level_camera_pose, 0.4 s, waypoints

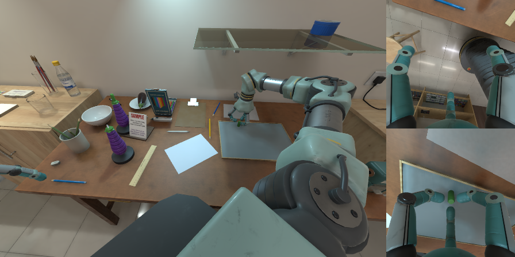R 254 512 596, 1 100 0, 97 -1 -25, 26, tips 0 -21 133, 18 11 133, -18 10 133. L -451 339 127, 0 100 0, 75 0 66, 142, tips 0 82 147, 71 -41 147, -71 -41 147. Base. Head -41 43. Camera 550, 0 69 73, 100 0 0
R564628399501600500597499475026t500500500i500500500m500500500 L387585282500600500575500566142t500500500i500500500m500500500 B500500500 E500500

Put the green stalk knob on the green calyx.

R564631399500600500597500474024t500502500i498499500m502499500 E501500
